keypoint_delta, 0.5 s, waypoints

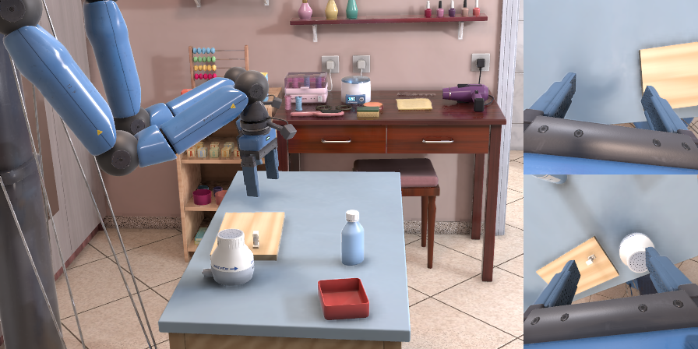R -23 600 1665, 7 100 4, -43 6 -90, 94. L -23 671 2094, 29 95 -8, -40 4 -92, 94. Base. Camera 830, -1 33 94, 100 4 0

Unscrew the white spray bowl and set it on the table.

R481521496549500411446498585 L450524432524477507507487383 B500499500
